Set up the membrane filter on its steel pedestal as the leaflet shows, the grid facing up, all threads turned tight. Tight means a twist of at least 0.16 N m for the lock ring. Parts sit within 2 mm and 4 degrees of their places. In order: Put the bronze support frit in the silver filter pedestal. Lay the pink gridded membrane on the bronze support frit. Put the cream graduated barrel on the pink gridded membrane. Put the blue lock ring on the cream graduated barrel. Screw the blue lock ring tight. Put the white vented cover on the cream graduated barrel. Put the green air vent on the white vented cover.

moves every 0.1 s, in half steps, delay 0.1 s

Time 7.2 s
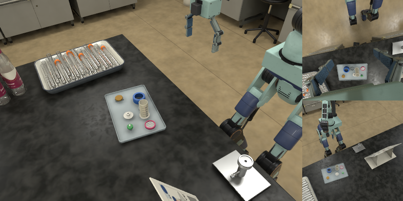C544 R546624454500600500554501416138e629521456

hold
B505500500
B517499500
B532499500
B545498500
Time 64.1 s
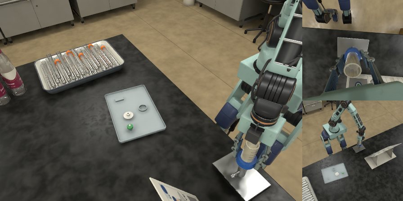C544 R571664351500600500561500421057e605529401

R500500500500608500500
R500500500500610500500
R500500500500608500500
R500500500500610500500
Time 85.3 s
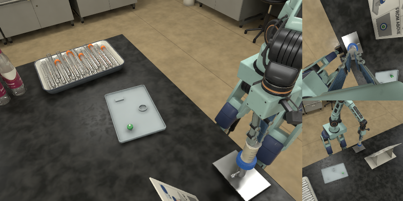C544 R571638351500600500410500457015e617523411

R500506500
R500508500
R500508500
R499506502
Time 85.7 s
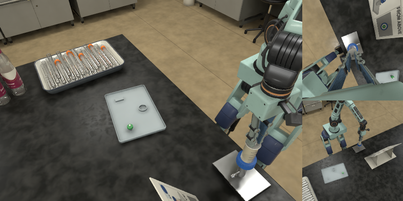C544 R571640351500600500410500457015e618524410

hold
hold
hold
R500500500500500500515
hold
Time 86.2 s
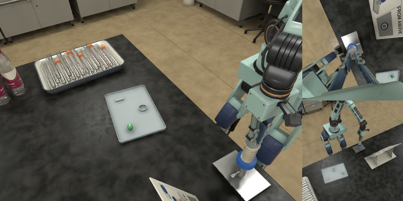C544 R571640351500600500410500457016e617524410

hold
hold
hold
hold
R497480500
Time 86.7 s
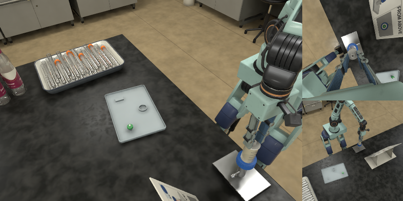C544 R571640351500600500410500457030e617524410

R489460505
R466454520
R440460536
R421484544
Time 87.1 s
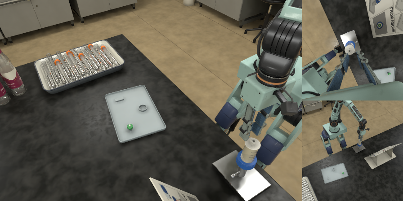C544 R564631355500600500410499457030e615522416

R411508552500500500509
R409528551
R412536550
R414542551
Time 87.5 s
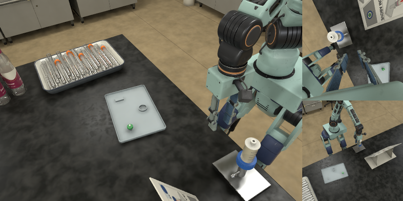C544 R544636366500600500410500457039e609524409

R412544550
R412544550
R412544550
R412544550
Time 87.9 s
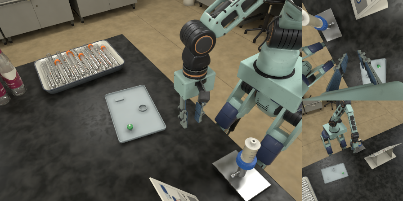C544 R524646377501600500410501457039e596531400

R414544551e432538471
R414546551
R416544548
R412544550
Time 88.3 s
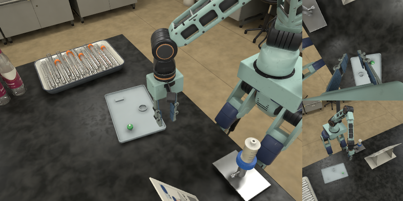C544 R505656388501600500410501457039e580540395

R413544549
R415546550
R419548548
R421550544
